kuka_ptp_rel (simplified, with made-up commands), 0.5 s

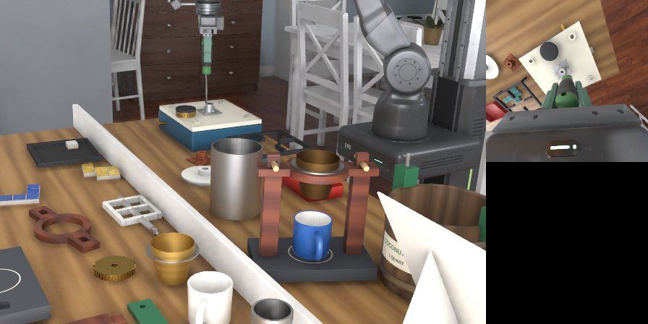R joints 39 38 72 -1 70 165, 445 -396 1009, -1 0 -100, -40 -91 1, 33. Torso joints 453. Base. Camera 1314 1323 1403, -47 -81 -34, -87 49 4

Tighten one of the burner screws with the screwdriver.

PTP_REL {A1 0.17, A2 -0.62, A3 0.31, A4 -0.03, A5 0.11, A6 -49.16}
GRIP(0.4)
